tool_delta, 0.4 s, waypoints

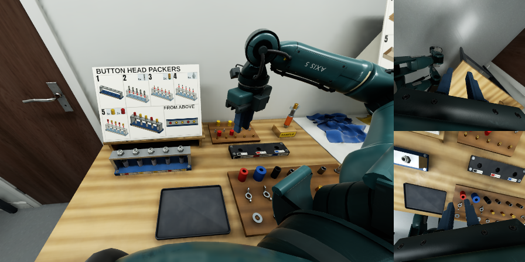R 135 260 343, 1 100 0, 86 -1 51, 23. L -436 255 7, -1 100 0, -50 0 86, 29. Base. Head -30 39. Camera 493, 0 63 78, 100 0 0

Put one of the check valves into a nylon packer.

R526510523500500513500 B500500500
